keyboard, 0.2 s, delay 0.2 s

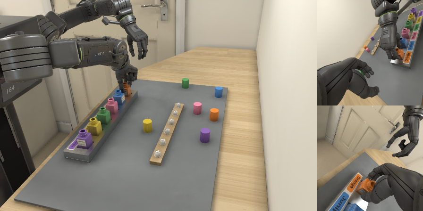R -134 437 879, 0 100 -1, 25 1 97, 29, tips 13 18 105, 20 59 105, 5 59 106, -8 35 47, -18 35 43. L -95 363 1013, 0 100 0, -71 0 70, 31, tips 13 -17 104, 20 -61 105, 5 -61 105, -8 -34 55, -18 -32 50. Base. Camera 499, -1 51 86, 100 3 0

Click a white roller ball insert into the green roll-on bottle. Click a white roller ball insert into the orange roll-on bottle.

R> d4 r31 s7 e5 z12 index 0 2 0 middle 0 2 0 ring -1 1 3 little 0 -1 3 L> d19 f8 s26 x5 thumb 0 9 2 index 0 -5 1 middle 0 -3 1 ring 0 0 3 little 0 0 1
